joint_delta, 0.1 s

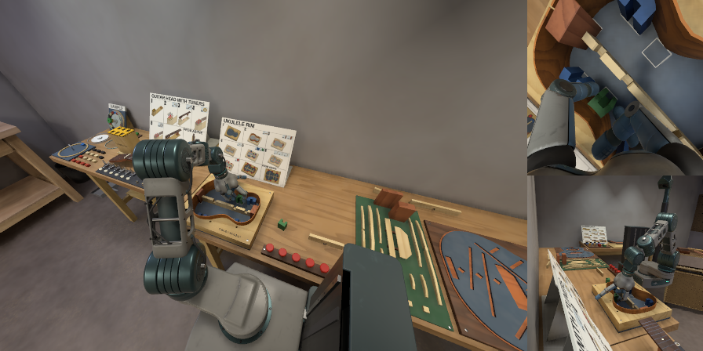R joints -2 69 25 106 21 47 -82, 290 -375 35, -23 -8 -97, 97 -1 -23, 38, tips 0 -49 158, -24 0 99, 0 8 155, -126 0 136. Torso joints 577. Base. Head -69 43. Camera -31 85 694, 26 -68 -68, -94 -35 0

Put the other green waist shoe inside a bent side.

R500500500500500500500497t500501500i500500501m500499499 B500500500 E500500
